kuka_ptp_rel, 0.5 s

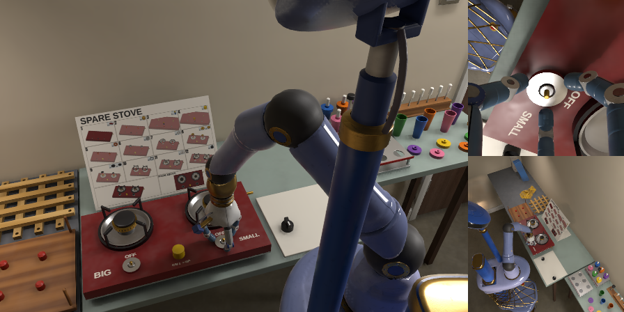R joints -79 34 -26 117 26 35 15, 276 343 74, -1 0 -100, 94 33 -1, 44, tips 0 -29 146, 26 15 146, -27 15 146. Torso joints 574. Base. Camera -447 292 948, 78 2 -63, 2 -100 -1

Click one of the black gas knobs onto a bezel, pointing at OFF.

PTP_REL {A1 4.98, A2 -8.72, A3 -5.57, A4 7.54, A5 -3.34, A6 1.21, A7 -8.88}
GRIP(51.2)
SET_thumb({thumb_x 0.0, thumb_y -1.4, thumb_z 0.2})
SET_index({index_x 1.4, index_y 1.1, index_z 0.2})
SET_middle({middle_x -1.0, middle_y 0.2, middle_z 0.2})
